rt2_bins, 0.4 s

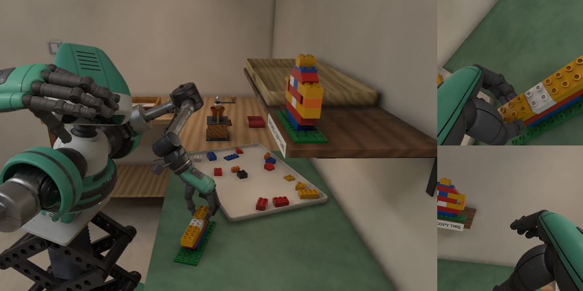R 403 -440 465, 58 42 -70, 80 -12 59, 96, tips 15 -12 123, 21 106 124, 4 106 125, -13 107 122, -28 104 102. L 482 -73 67, 0 -1 -100, -100 8 0, 25, tips 15 -27 124, 23 -67 125, 6 -67 125, -11 -43 56, -22 -42 51. Base. Camera 683 -865 621, -17 91 -39, 98 19 1

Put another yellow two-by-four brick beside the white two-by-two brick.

0 128 128 128 128 128 128 0 128 128 128 128 128 128 128 128 128 128 128 128 128 128 128 128 128 117 128 128 128 228 128 128 128 128 128 128 128 128 128 128 128 128 128 128 128 128 128 128
